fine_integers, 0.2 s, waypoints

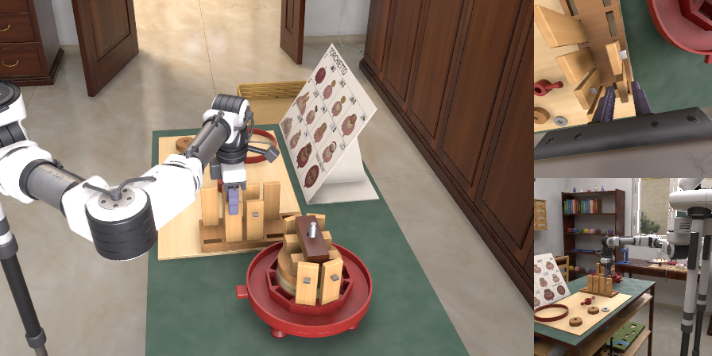R 668 83 124, 0 -1 -100, 12 -99 1, 28. Base. Camera 679 -900 858, 5 83 -56, 100 -5 2
66781,8283,12425,31311,1819,18,2804,0,0,0

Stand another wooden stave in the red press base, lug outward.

66774,8258,12413,31313,1818,25,4,-1,-2,0
